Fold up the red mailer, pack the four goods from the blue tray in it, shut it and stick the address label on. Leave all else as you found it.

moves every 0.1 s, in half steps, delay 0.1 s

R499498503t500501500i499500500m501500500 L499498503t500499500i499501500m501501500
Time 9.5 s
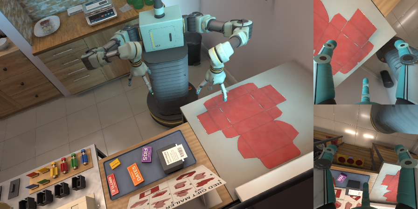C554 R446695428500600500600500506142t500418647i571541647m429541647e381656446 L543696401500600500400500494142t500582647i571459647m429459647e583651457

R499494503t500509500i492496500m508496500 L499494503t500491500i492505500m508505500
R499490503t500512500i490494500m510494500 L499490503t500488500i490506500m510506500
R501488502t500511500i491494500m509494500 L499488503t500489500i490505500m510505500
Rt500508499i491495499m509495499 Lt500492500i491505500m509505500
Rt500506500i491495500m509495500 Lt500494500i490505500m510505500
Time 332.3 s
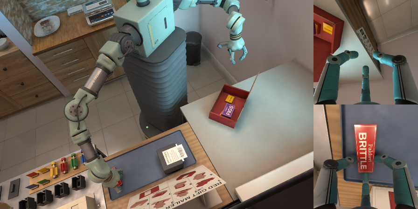C554 R403749302500600500600500500045t500469646i526515645m474515645e387646355 L590710468516598488461518591041t500529646i525485647m475485647e583655545

Rt500526488i469482481m531483482
hold
Rt500524489i473479483m522487487
Rt500524489i477475484m513494494
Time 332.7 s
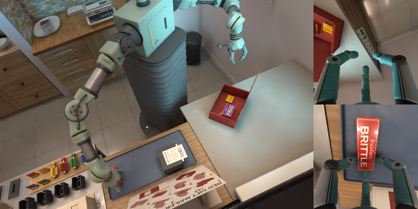C554 R403749302500600500600500500031t500473645i520518644m486508641e387646355 L590710468516598487461518591041t500529646i525485647m475485647e583655545

Ri478473484m511496496
Ri479472484m512496495
Ri479471483
hold
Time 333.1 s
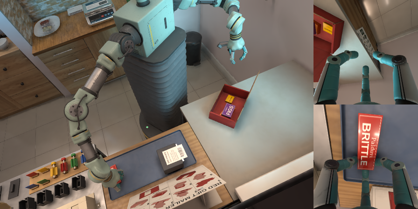C554 R403749302500600500600500500030t500473645i520518644m487507641e387646355 L590710468516598488461518591041t500529646i525485647m475485647e583655545

Rt500525488i479470481m511496494
R499494503i479470481m510497495
R499486503
R499476503i480469482m509498496
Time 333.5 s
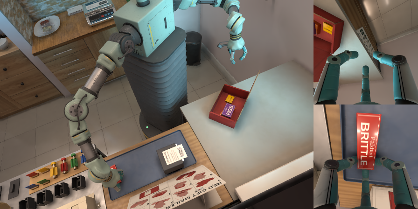C554 R403749302500600500600500500030t500473645i521517644m487507641e387646355 L590710468516598488461518591041t500529646i525485647m475485647e583655545

R499460503
R499446503t500524488i480468481m507499497
R499436503
R499434503i479468480m505499498
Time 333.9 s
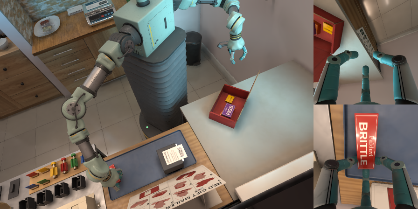C554 R403745302500600500600500500030t500472645i522516645m488508641e386642355 L590710468516598488461518591041t500529646i525485647m475485647e583655545

R500450504i479468480m504500499
hold
hold
Rm502500499
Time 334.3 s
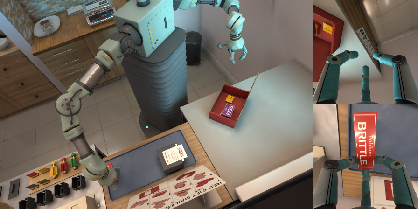C554 R403737302500600500600500500031t500472645i523515645m488508641e384635355 L590710468516598487461518591041t500529646i525485647m475485647e583655545

hold
hold
R502454504500498500500t501525488i478469480m501500500
R509416507500496500500
R539394524500484500500t501525488i478470480m500500501
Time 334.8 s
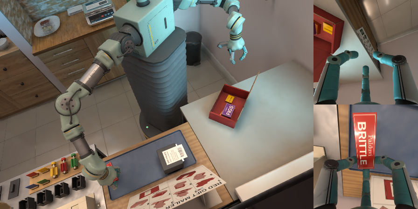C554 R403736302500600500600500500031t500472645i523515645m488508641e384634355 L590710468516598488461518591041t500529646i525485647m475485647e583655545

R577400547500472500500
R612430567500460500500
R635458579500452500500
R647482587500446500500t501525488m500499500
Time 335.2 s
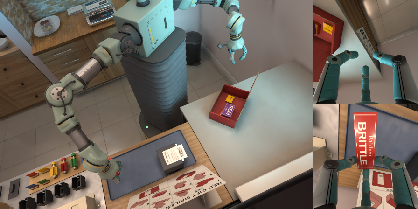C554 R412721307500600500599500511031t500472645i523515645m488508642e383620356 L590710468516598487461518591041t500529646i525485647m475485647e583655546

R652492589500444500500
R654496588500444500500
R654494588500444500500t501525488i478470480m499499500
R656494587499446498500e549636483
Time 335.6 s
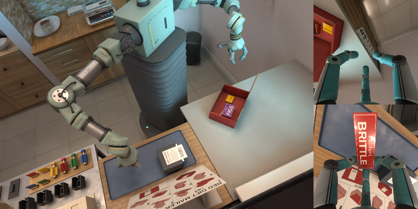C554 R435720320499600500592500540031t500472645i523515645m487508642e384627355 L590710468516598488461518591041t500529646i525485647m475485647e583655545

R656494587499446498500t501525488m498500501e573640481
R656494587499444498500t501524489i476475482m517490487e596636480
R656494587500444500500
R656496587500444500500t501524489i478471482m504498497
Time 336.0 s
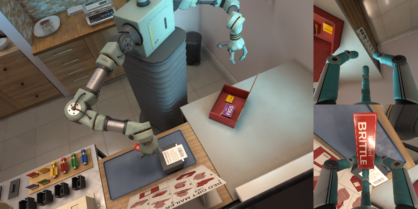C554 R459720333500600500577500564031t500472645i523515645m488507642e392647352 L590710468516598488461518591041t500529646i525485647m475485647e583655545

R657496589500444500500t501526488i476471480m502500499
R657496589498442501500t501525488i477471481
R657494589497442499500t501525488i478472481m504498498
R657494589497444499500t501524488
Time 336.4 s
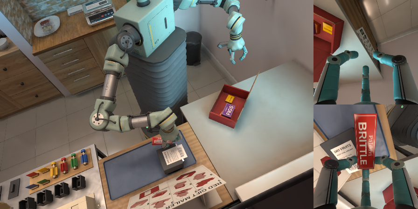C554 R483720346500600501554500584031t500472645i523515645m488507641e413663350 L590710468516598488461518591041t500529646i525485647m475485647e583655545

R654494588499444498500t501524488e671548517
R654496588500444500500t501524488e673542527
R655496590500444500500t501525488e674536540
R655496590500444500500t501524488e672526549
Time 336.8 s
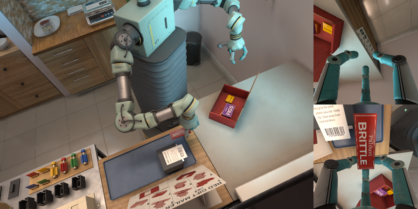C554 R508719359500600500526500596031t500472645i523515645m488507641e439671351 L590710468516598488461518590041t500529646i525485647m475485647e583655545

R655496590499444498500t501524488e669520562
R653496591499446498500t501524488e665516572
R650498594499446498500t501524488e659512585
R646500600499450498500t501524488e653508597
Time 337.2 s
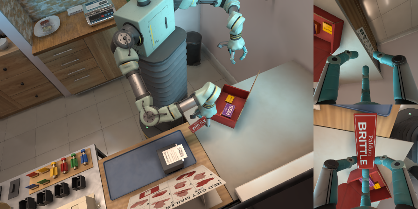C554 R532720373500600500497500600031t500472645i523515645m488507641e465675359 L590710468516598487461518590041t500529646i525485647m475485647e583655546

R641502604499454498500t501524488e646504609
R636504611499460498500t501524488e640498620
R628508614499464498500t501524488e630494629
R618522610499468498500t501524488
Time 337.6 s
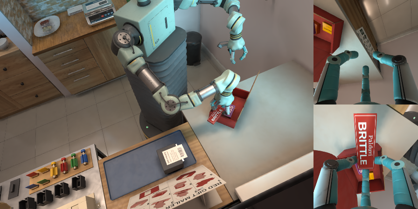C554 R555720388500600500471500596031t500472645i523515645m488507641e488676374 L590710468516598487461518590041t500529646i525485647m475485647e583655546

R600542598499474498500t501524489
R567564569499482498500
R535578539
R511576515
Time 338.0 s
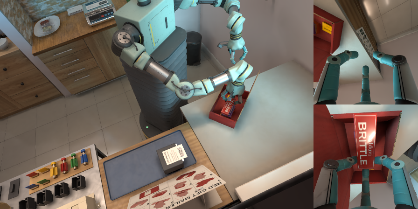C554 R573726404499600500457499590031t500472645i523515645m488507641e503674393 L590710468516598487461518590041t500529646i525485647m475485647e583655546

R499564503
R497540499
hold
Rt501525488m503498498
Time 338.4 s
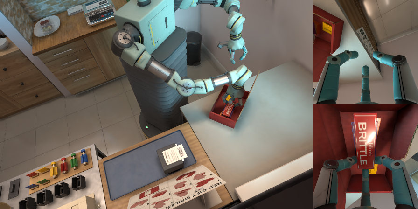C554 R575737406500600500455500589031t500472645i523515645m488507641e504677398 L590710468516598487461518591041t500529646i525485647m475485647e583655545

Rt501524488
R496498500t501524489
hold
hold
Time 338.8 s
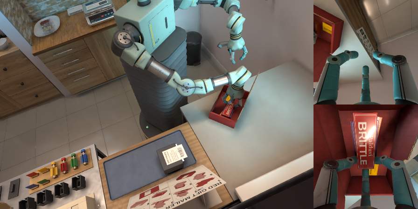C554 R575738406500600500455500589031t500472645i523515645m488507641e504677398 L590710468516598487461518590041t500529646i525485647m475485647e583655545

hold
R495496498
R492496497
hold
hold
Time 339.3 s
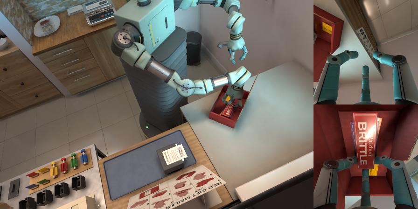C554 R574738405500600500455500589031t500472645i523515645m488507641e504678398 L590710468516598487461518590041t500529646i525485647m475485647e583655545

hold
hold
Rt501515494i483484490m502499499 L498488490496504502500
Rt500503499i497497499m501500500 L496480480495508504500i499501500m501501500
Rt500499500i501500500m499501500 L496468465490514507500t500496499i495503498m506503498
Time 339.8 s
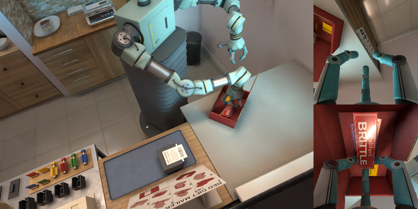C554 R574738405500600500455500589031t500472645i522516645m487507641e503678397 L590710468516598487462518591041t500529646i525485647m475485647e583655545

Rt500497500i503500500m498501500 L493460455489518509500t500498500i498501500m502501500
Rt500497500i504500500m497502500 L494454446485520511500t500496499i495503498m506503498
Rt500495500i506501500m492505501 L494450441486522513500t500499501i500500501m500500501
R496494502t500493501i507501501m487508504 L495450439484522513500t500497499i497502499m504502498
